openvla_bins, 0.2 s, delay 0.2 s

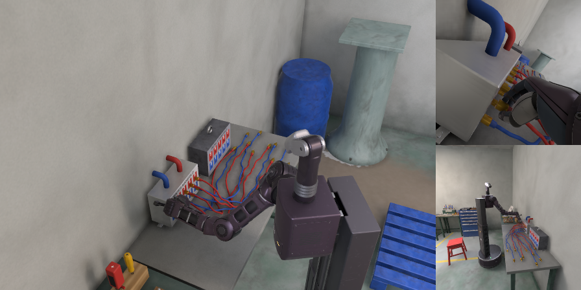R -176 285 1894, -12 59 80, 43 -69 58, 12, tips 12 26 104, 20 52 105, 5 50 105, -9 36 47, -18 35 43. Base. Camera 1508, -3 -78 -62

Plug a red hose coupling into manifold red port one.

123 128 128 128 132 128 0 131 136 117 127 122 123 128 122 123 128 128 128 128 128 128 128 128 128
